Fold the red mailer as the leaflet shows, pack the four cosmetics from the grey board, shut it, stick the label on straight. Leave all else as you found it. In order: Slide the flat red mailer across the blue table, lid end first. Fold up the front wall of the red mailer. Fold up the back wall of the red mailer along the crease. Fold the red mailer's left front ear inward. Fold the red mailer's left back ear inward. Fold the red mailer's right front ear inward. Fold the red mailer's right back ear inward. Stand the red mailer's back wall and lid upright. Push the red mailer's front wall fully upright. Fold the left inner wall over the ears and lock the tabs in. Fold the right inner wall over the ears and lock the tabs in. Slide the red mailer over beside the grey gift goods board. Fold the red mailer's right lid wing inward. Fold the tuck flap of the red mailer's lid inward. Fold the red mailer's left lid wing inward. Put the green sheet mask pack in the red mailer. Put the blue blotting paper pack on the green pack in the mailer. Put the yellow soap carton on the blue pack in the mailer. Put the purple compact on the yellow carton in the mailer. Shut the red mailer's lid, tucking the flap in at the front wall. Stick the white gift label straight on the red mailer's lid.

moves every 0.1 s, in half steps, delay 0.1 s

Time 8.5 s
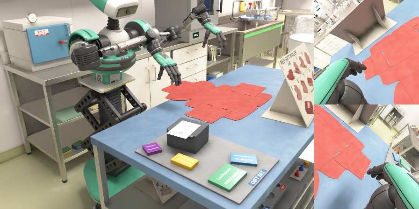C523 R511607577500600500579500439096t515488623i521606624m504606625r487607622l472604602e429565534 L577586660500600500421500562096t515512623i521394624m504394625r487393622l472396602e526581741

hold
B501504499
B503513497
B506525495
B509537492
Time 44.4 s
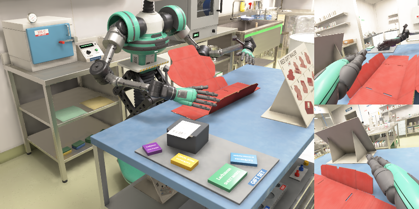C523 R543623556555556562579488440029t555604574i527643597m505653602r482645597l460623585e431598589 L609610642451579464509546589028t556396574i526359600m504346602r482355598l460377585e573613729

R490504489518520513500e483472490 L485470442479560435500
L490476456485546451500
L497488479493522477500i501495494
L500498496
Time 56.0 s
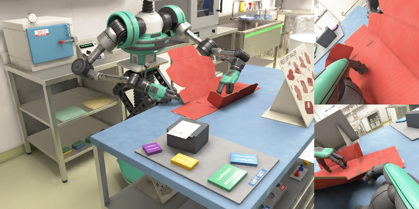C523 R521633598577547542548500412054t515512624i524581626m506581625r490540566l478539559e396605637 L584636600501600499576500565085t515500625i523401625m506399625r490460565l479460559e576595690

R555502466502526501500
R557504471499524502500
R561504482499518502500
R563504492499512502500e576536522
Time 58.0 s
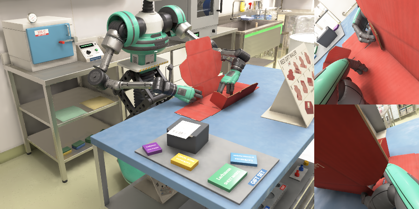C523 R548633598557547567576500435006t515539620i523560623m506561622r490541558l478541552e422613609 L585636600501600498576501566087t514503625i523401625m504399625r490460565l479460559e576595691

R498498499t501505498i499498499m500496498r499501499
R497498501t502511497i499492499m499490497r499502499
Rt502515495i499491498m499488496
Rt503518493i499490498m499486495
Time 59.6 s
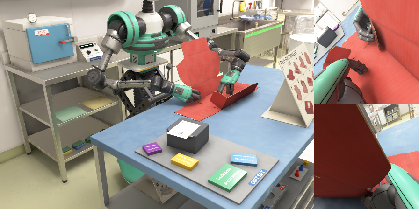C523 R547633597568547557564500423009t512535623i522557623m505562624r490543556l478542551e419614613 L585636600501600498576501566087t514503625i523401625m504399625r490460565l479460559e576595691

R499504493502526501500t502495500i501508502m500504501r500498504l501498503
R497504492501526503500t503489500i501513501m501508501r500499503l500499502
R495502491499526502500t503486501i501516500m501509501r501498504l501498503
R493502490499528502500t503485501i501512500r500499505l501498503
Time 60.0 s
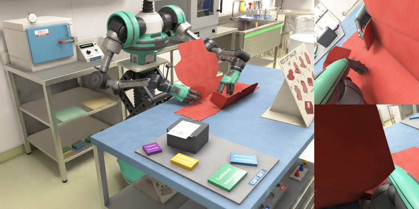C523 R547633595577547543548500412029t514526623i523570625m506569625r490541559l478540554e419620626 L585636600501600498576501565087t514503625i523401625m504399625r490460565l479460559e576595691

R493504492499528502500t502493501i500503500m500503500l501498503
R480504506500532500500t500496500i500500501m500503500r500501503l500500502
R461504517500534500500i500501500m500503500r500500502l500500502e499500616
R456504515499526502500i500503500m500504500r500500502e480488581
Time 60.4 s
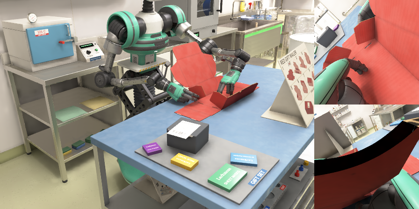C523 R543633595585547524527500404046t516515624i524578626m506576625r490540564l478539557e423625646 L585636600501600498576501565087t514503625i523401625m505399625r490460565l479460559e576595691

R460502506499514502500i500502500r500500502l501500502e466482531 L502530510
R456502480500498500500t500497500i500503500m500504500e437472460 L505488509502502505500
R450498451499484502500t500498500i500501500m500502500 L508436510498502510500
R456470423495468515500t500493500i500506500m500507500e425438338 L516394512491500514500t501502500m501503500r500500501l500500501
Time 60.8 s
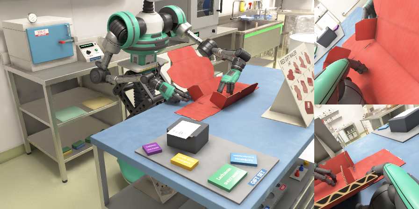C523 R533633593586548518521500402052t515513624i524581625m506580625r490540566l479539559e415621653 L585634601498600498576502565089t515504625i523401625m506398626r490460565l479460559e576595691

R470438411487454529500t500488500i500511500m500512500e460428316 L526392521488500516500t500499500i500502500m500501500
R496430428472442527500t500484500i500516500m500516500e481410322 L548416540480498524500t500493500i500508500m500506500
R519444454460434515500t500486500i500513500m500513500e497398344 L572444558474498532500t500490500i500512500m500511500
R532458473454430503500e515418381 L590468568472494538500t500491500i500511500m500511500
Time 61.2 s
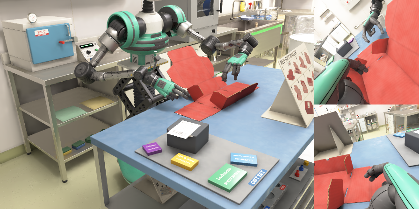C523 R527624579569563536549495413074t515503624i524591626m506592625r490540566l479539559e404606617 L590615605487599488574517565086t515503625i523404626m506400626r490460566l478461560e581592696

R537466486453430496500i500503500e542466423 L595486570473490540500t500492500i500504500m500511500
R541470492451428493500m500501500e567510450 L590500562479478545500t500498500i500503500m500505500
R544470496448424489500 L584506548492466551500t500498500m500505500
R546472497447422491500 L575520528508454554500t500499500
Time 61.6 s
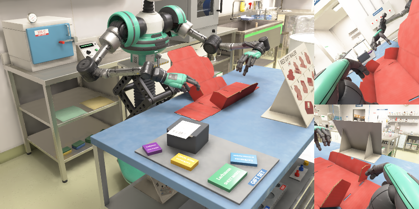C523 R534617575548577541585471456090t515494624i524599626m506599625r490540566l479539559e413597598 L609609618461586467558550564064t515493625i523414626m506413626r490460566l478461560e585592703

R547470498447422491500 L566528511521444558500
R551472504448424494500 L558534503531438561500t500502500
R555476510451430497500 L555536499535436562500t500495500i500504500m500504499r500500499l501500499
R566484519456442504500 L555536499537434563500t500500499i500501500m500500499r500500501l501500500
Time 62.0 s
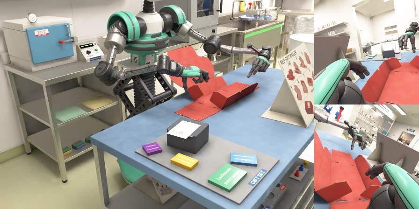C523 R543612574532589532589460522090t515494624i524599626m506599625r490540566l479539559e436599589 L623614622442569458505555583062t515492625i523415626m506415626r490460566l478461560e586593707

R577492529463454509500 L554536498537434563500t500496500i500502500m500503500r500500499
R589500541468466516500 L552536493536436556500t500501500i501498500m500498501r500500501
R598508550474478523500 L549538485535440547500e497514525
R596522551478486523500 L544544463537452519500m500498500
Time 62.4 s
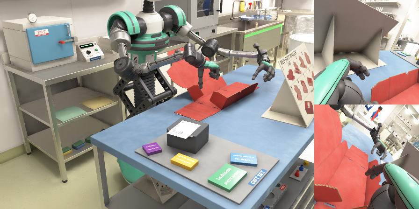C523 R561611581514598513575481564090t515494624i524599626m506599625r490540566l479539559e462593584 L636622620437552443441515579058t515490625i524417626m506417626r490460566l479461560e583599713

R580538546483490518500 L539550439541470488500
R556560532488494512500 L526534444532486479500
R532578517492498507500 L511512472516496485500
R514586509
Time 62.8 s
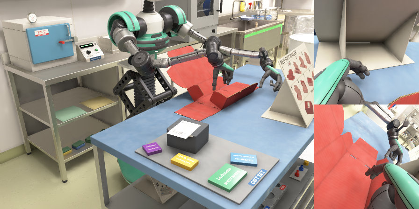C523 R576621588500600502571499570090t515494624i524599626m506599625r490540566l479539559e482588589 L644631610449567446426499568060t515491625i524416626m506416625r490460566l479461560e585594707

R504582506498500499500
R501568503
R500552500
R498540499
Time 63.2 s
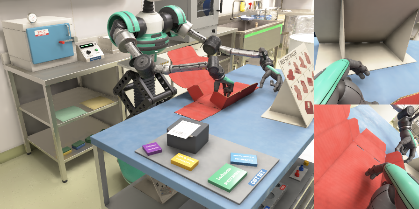C523 R577637589499600500571500571090t515494624i524599626m506599625r490540566l479539559e484593593 L644630610450568446426500568060t515491625i524416626m506416625r490460566l479461560e585594706

R498532499
R496534498
Rt500502501
Rm500503502
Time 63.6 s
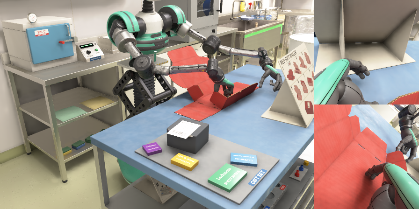C523 R578638590501600500571499571091t515492624i524599626m506597624r490540566l479539559e484594594 L643630611451568446426500568060t515491625i524416626m506416625r490460566l479461560e585594706

Rt500503501m500504502
Rt500504501
Rm500505502
Rt500504501
Rm500505502 L507504494
Rt500504501m499506502
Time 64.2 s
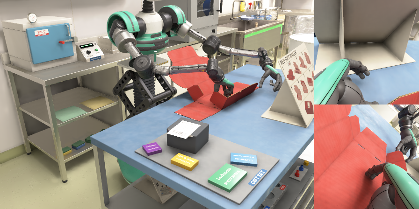C523 R578638590502600500571499570090t515493624i524599626m507597624r490540566l479539559e484594594 L643630611451568446427500568060t515491625i524416626m506416625r490460566l479461560e585594706

Rt500504501 L505504494
Rt500504501m499506502
Rt500504501m499507502
L503504495
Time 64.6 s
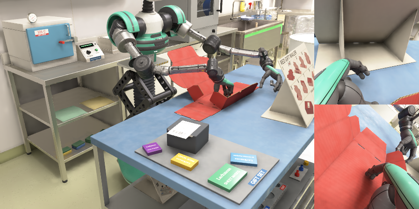C523 R578638590502600500571499570090t515494624i524599626m507598625r490540566l479539559e483594594 L643630610451568446427500568060t515491625i524416626m506416625r490460566l479461560e585593705

Rt500504501 L485508475503500497500
Rm499507501 L467512458507502494500
L468510470499504502500
Rt500504500m499508501 L479510493489504515500
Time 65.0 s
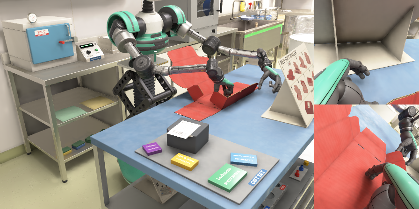C523 R578638589502600500571498570089t515494625i524599626m507598626r490540566l479539559e483594594 L641631607452570447427501568060t515491625i524416626m506416625r490460566l479461560e584594704

L484508506482504520500
L483508508480504519500t500500499
L485508509480504519500
Rm498508501 L483510508482506520500
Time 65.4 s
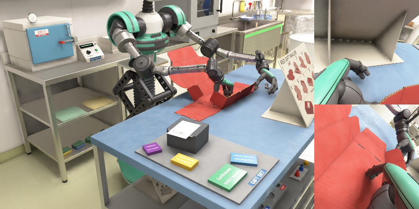C523 R578638589502600500571498571090t515494624i524599626m507598626r490540566l479539559e483594594 L634631606443558442429500570059t515490625i524416626m506416625r490460566l479461560e582598705

Rm498508500 L464508506489514515500
L442506502497524507500t499499500i500502500m500502500
Rm498509500 L431502492499528502500t500496500r500500499
L427504482500526500500t501490500i499505500m500505499r500500498l500500498
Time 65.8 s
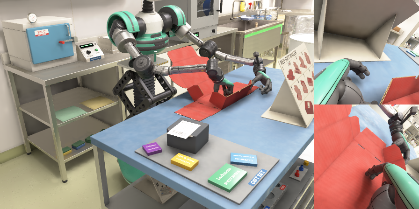C523 R577638589502600500571498571090t515494624i524599626m506599625r490540566l479539559e483594594 L625632608432547444437500577057t515488624i524416626m506416625r490460566l479461560e580602706

L437504480500516500500t502481498i499510499m500510498r500500497
L451504486501502503500t502478497i499512499m500512498r500500497l500500497
L467504491502488501500t502475494i499515498m500514497r500500497e479536541
Rt500504502 L474504490500478500500t500509502i501499501m500499502r500500502l500501502e476538551
